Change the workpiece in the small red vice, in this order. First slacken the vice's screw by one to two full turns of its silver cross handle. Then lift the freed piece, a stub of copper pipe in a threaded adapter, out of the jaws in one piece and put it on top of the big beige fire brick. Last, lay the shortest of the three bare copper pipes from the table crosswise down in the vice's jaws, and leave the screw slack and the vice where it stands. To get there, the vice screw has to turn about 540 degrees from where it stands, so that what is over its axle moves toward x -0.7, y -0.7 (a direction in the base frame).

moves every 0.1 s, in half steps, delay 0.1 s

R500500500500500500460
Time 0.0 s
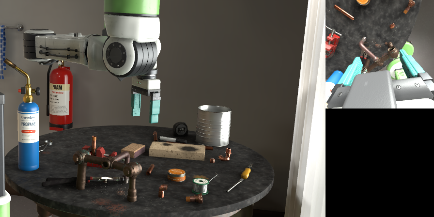C512 R489590621500600500558500419094e407534614

R494504512500494500460
R486510531500486500460
R475516554500478500500
R469522571500470500460
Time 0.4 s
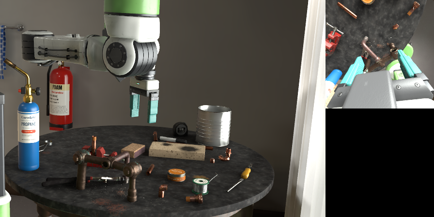C512 R487591625500600500564500423081e406535612

R461526585500466500460
R459530591500466500460e492512489
R458532594503468500460e502510499
R458534594503468500460e505516504
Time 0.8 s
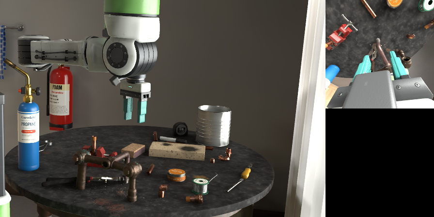C512 R479598644500600499581499441045e404539609

R458536594500466500460e510520510
R458538594501466502500e515520516
R462538586503468500500e515518516
R467536575503468500500
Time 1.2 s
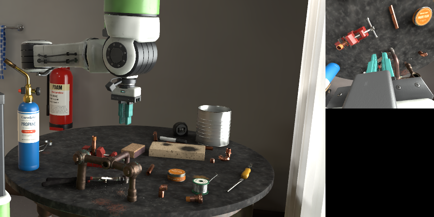C512 R470606664500600499593500462009e406543611

R475536559501470502500
R483534540500474500500
R490524523502482499500
hold
